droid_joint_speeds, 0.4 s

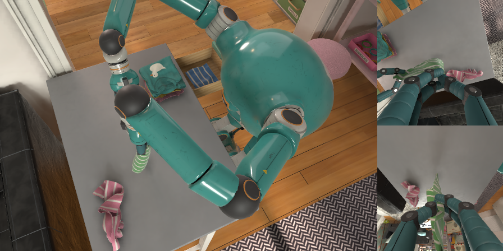R joints 151 66 -100 103 -46 59 53, 500 -16 914, -3 50 -86, -100 -7 -1, 0, tips 0 -4 145, 12 -2 145, -12 6 148. L joints 143 68 -70 91 118 -107 -48, 502 149 1006, -2 -11 -99, 35 93 -11, 0, tips 0 4 143, 12 -2 146, -12 5 142. Torso joints 274. Base. Camera 522 530 1740, -18 -46 -87, -94 34 2

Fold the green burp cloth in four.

[0.15, -0.13, -0.03, -0.14, -0.09, 0.33, 0.11, 1.00, 0.000, 0.000, 0.000, 0.000, 0.000, 0.000, 0.000, 0.000, 0.000, -0.02, 0.00, -0.04, 0.06, -0.02, 0.00, -0.68, 1.00, 0.000, 0.000, 0.000, 0.000, 0.000, 0.000, 0.000, 0.000, 0.000, 0.000, 0.000, 0.000, 0.000]
